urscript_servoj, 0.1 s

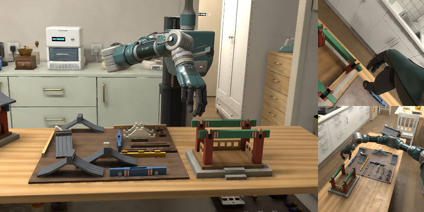R joints 83 47 -68 80 64 -73 29, 685 -246 199, -1 -1 -100, 100 3 -1, 29, tips 15 25 125, 24 68 125, 6 69 126, -10 40 66, -21 39 60. Torso joints 640. Base. Camera 1632 -698 480, -91 33 -25, 33 94 3
servoj([1.4407, 0.8223, -1.1879, 1.4031, 1.1085, -1.2826, 0.5128])
rq_move(179)
set_thumb([0.015, 0.025, 0.125])
set_index([0.024, 0.068, 0.125])
set_middle([0.006, 0.069, 0.126])
set_ring([-0.010, 0.040, 0.066])
set_little([-0.021, 0.039, 0.060])
set_torso([0.640])
set_base([0.000, 0.000, 0.0000])

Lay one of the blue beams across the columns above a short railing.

servoj([1.4099, 0.8706, -1.1711, 1.3570, 1.1176, -1.2451, 0.4592])
rq_move(177)
set_index([0.024, 0.069, 0.125])
set_middle([0.006, 0.068, 0.126])
set_base([0.000, 0.000, -0.0004])
